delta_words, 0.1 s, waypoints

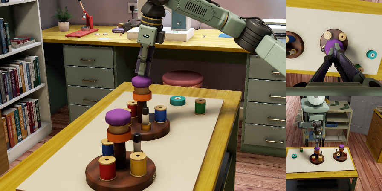R -10 322 1162, -20 98 6, 24 -1 97, 0. Base. Camera 537, -1 33 94, 100 2 0

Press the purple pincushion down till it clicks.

R up 1 near 1 tipaway 0 B501500500
